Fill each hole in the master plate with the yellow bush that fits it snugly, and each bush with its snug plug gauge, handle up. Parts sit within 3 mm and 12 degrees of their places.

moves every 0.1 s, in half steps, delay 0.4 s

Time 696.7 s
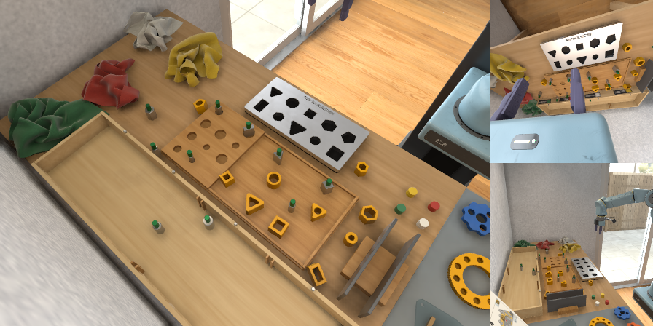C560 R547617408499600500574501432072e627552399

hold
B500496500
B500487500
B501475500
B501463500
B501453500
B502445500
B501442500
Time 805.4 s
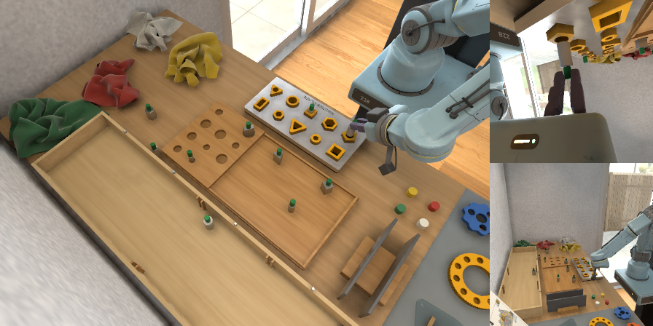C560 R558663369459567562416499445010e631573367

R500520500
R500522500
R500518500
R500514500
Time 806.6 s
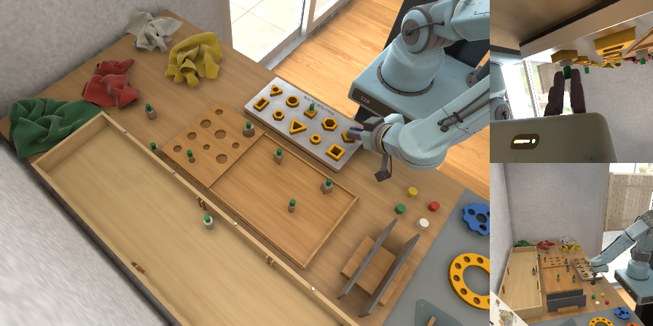C560 R558671369459567562416499445010e630578362

hold
hold
hold
R499484498
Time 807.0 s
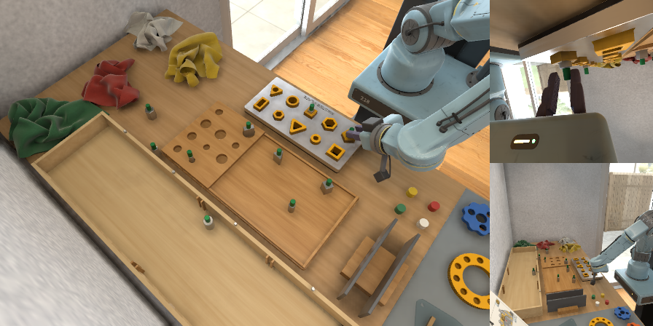C560 R558671368459567562416499445019e630578361

R497470492498498497500
R487472477490490487500
R475482458486480478500
R468492443478470469500
R468496436472464464500
R464496434469462461500
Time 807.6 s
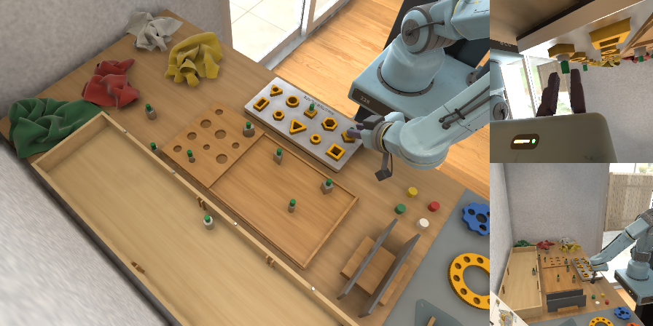C560 R558668368459568561417499445019e630575364

R467496435471462459500
R467496432470462458500
R468496433468462459500
R469496435470464462500
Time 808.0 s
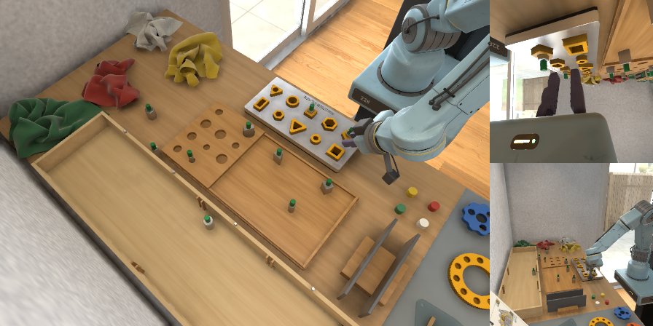C560 R552665356465584541431506428019e617567372

R473496443474470467500
R481506459484482480500
R490514480494492492500
R499512493
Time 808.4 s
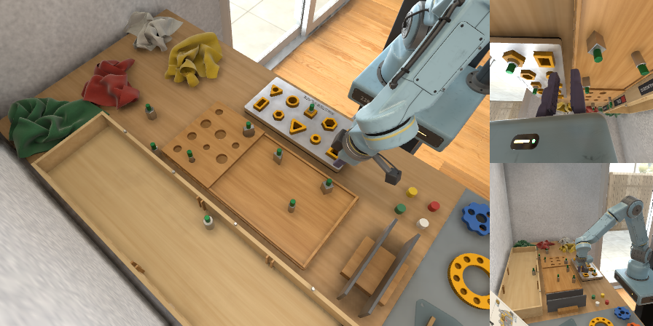C560 R544664342485598513456505410019e598563379

R499506498
hold
hold
hold
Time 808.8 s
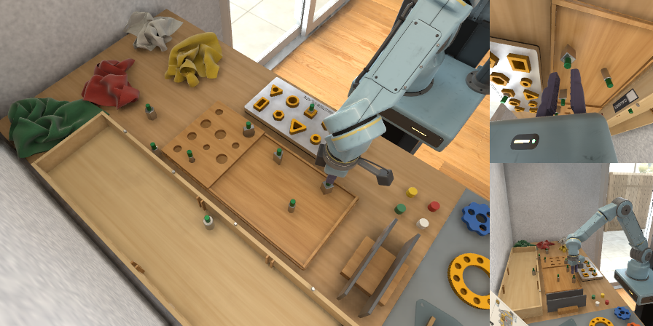C560 R540665333499600500471500404019e587566380

R500506500
R500514500498500501500
R500524500
R500528500
R500522500
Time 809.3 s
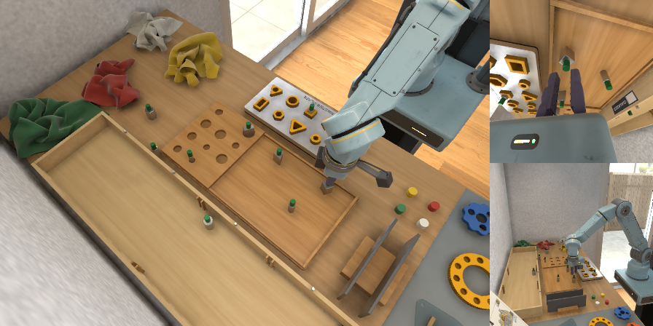C560 R540665333500600500471500404019e586567379

R501512502499500498481
R501506502
R501502502500500500500
hold
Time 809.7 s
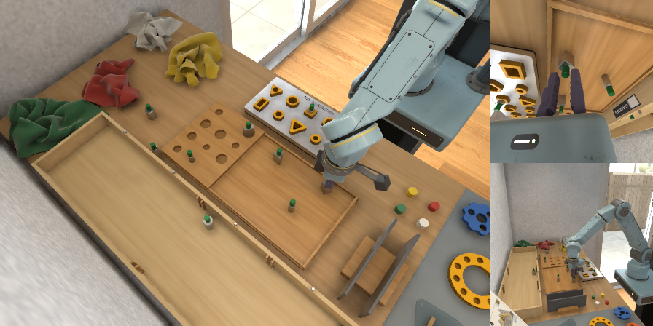C560 R540670333499600499471499404019e585568378

hold
R500496500
R500490500
R500480500
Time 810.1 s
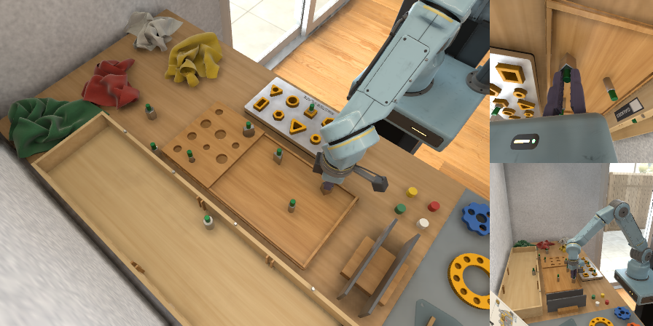C560 R540672333500600499471499404011e585569377

R500476500
R500484500
hold
hold
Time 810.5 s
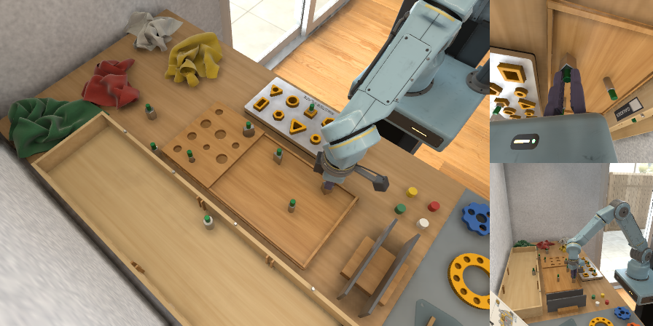C560 R540671333500600499471499404011e585568378

hold
R503490513500492500500
R509484528500484500500
R518482542500474500500
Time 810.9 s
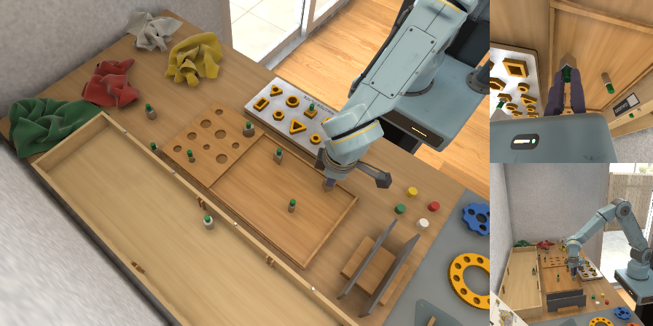C560 R540667333499600499471499404011e586567379

R521486550500468497500
R523486556500464497500
R522488557502464499500
R523490556502464499500
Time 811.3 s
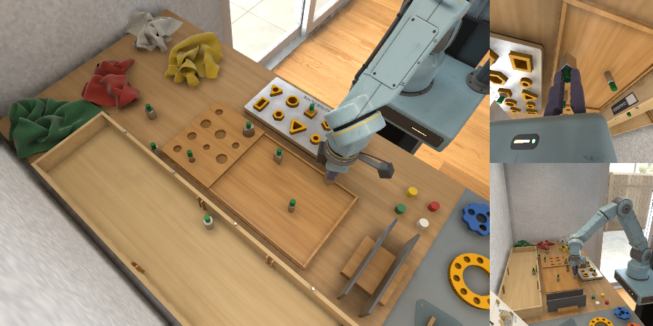C560 R542665337499600499479499402011e587565382

R521494552500466497500
R515500539500478500500
R510506523500490500500
R505506509
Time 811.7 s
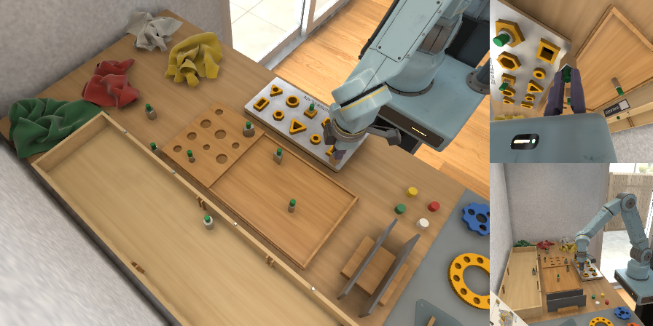C560 R546663349501600500506500400011e588559392

R501504504
hold
hold
hold
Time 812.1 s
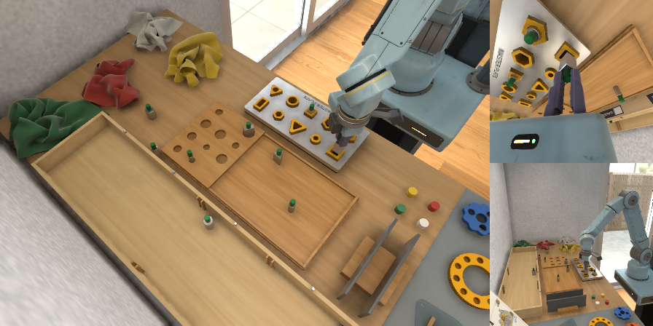C560 R549663356501600500521499402011e590556398

R500500500
R498502501500500503500
R497504502
R498506501
R498508501
R500508500
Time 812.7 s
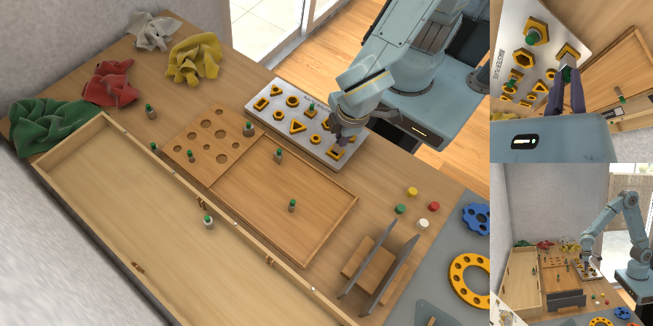C560 R549664357501600500520499402011e589556398

R500510500
R500510500
R500514500
R500518500
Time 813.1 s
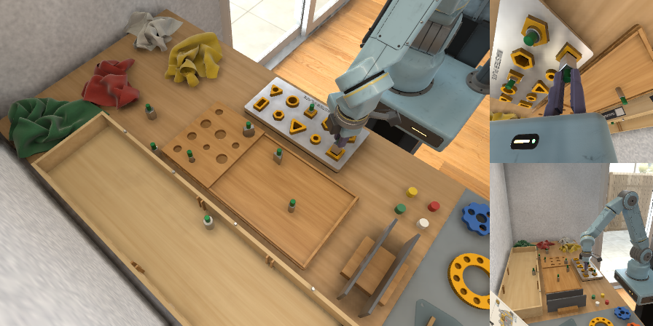C560 R549665357500600500520500402011e589556398

R500522500
R501520502
R500514500
R500508500
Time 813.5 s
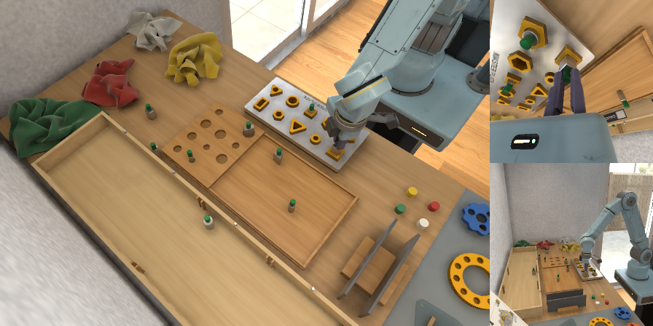C560 R549668357500600500520499402011e588557396

hold
hold
R499504498500500500515
R500504497500500500508
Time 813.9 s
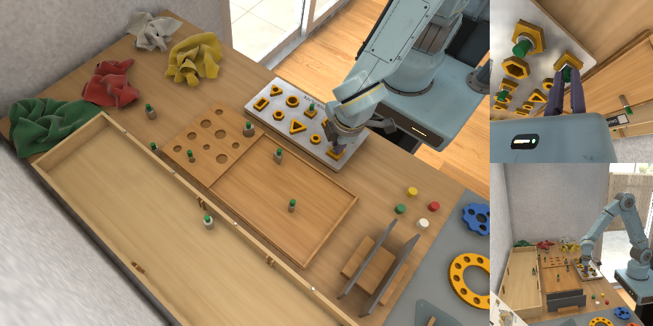C560 R549672357500600500520500402011e586559394

R500502497
hold
hold
hold
hold
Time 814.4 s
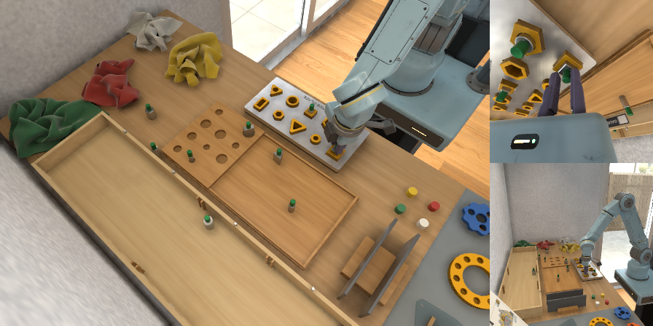C560 R549673357500600499520499402019e586559393

hold
R499486498
R494472492
R478466472
R457470448
R442480429
